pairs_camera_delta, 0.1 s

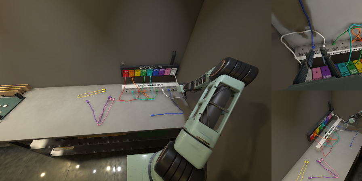R 384 -4 927, -19 10 98, -96 20 -20, 30. Base. Head -4 44. Camera 757, 0 -72 -69

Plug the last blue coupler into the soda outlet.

position x=-18 y=+15 z=-33 rotation rx=-0.5 ry=-6.5 rz=-6.2 | head pan=+0.2 tilt=+0.1
